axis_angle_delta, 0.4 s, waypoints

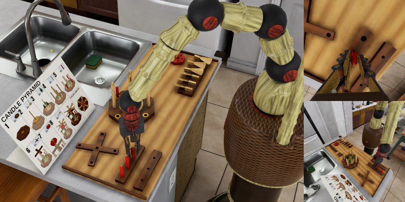R 521 297 78, 0 0 -100, -86 -50 0, 18. Base. Camera 94 1247 1385, 24 -67 -70, -94 -34 0

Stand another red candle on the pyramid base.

position: 0.0 0.0 0.1; rotation: 0.80 -0.60 0.01 0.1; gripper: 0.0
